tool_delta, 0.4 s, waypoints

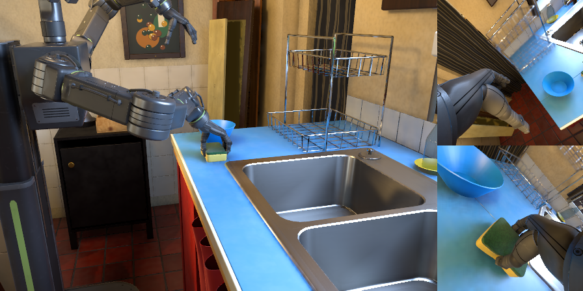R -17 400 1136, 1 100 1, 93 -1 37, 51, tips 14 7 104, 18 70 105, 3 71 105, -11 67 103, -23 68 92. L -137 72 1405, 0 100 0, -97 0 -24, 81, tips 13 10 103, 18 -89 104, 3 -90 105, -11 -90 102, -24 -88 86. Camera 417, 0 32 95, 100 1 0

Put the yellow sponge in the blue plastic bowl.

R505480502500500500484t499507500i500497500m500500500r500498500l500499500 L501500500500500500500
